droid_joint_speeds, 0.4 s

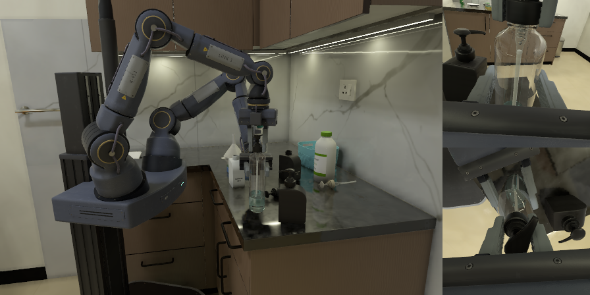R joints -45 39 -25 84 -3 69 118, 469 -22 202, -2 0 -100, 100 -5 -2, 30. L joints 10 54 8 109 86 58 16, 469 -26 124, 19 -98 -9, -98 -19 1, 51. Torso joints 494. Base. Camera 582 -911 411, -24 94 -22, 97 24 -3

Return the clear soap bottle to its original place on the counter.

[-0.06, 0.02, -0.09, 0.00, 0.06, 0.00, 0.34, 1.00, 0.00, 0.00, 0.00, 0.00, 0.00, 0.00, 0.00, 0.58, 0.000, 0.000, 0.000, 0.000]
